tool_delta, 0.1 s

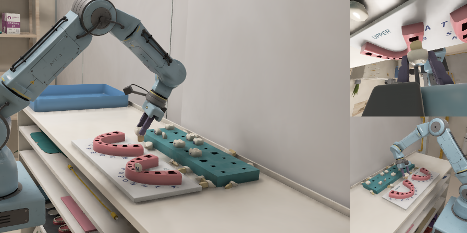R -91 369 1366, -46 89 -9, 29 5 -96, 36. Base. Camera 471, 1 23 97, 100 -6 0

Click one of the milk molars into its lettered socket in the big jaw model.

R498493511497495505464 B500500500
